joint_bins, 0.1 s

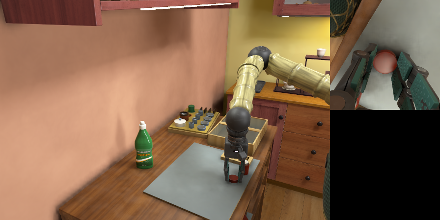R joints 106 20 76 126 99 74 -8, 485 95 788, -1 0 -100, 94 34 -1, 35. Torso joints 463. Camera 224 939 1408, 52 -77 -38, -83 -55 -2

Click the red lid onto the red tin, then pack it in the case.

130 128 130 128 131 129 127 59 128
